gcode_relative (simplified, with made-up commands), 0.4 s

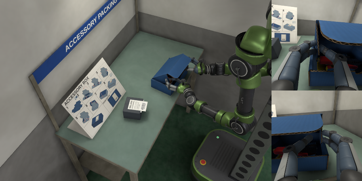R 514 -111 946, 100 0 -1, 0 -100 3, 24, tips 0 -20 145, 12 22 147, -12 21 147. L 528 91 938, 100 -1 0, -1 -100 -2, 0, tips 0 10 144, 12 -7 146, -12 -5 142. Base. Camera -55 1149 2259, 41 -50 -76, -81 -58 -5

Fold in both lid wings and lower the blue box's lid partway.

T1 G91 G1 X-22.5 Y-67.0 Z24.8 A6.8 B10.2 C-12.2 S21.7
T1 M100 (index) 0.0 -1.3 0.3
T1 M100 (middle) 0.0 -1.3 -1.0
T2 G91 G1 X-0.8 Y-0.2 Z0.5
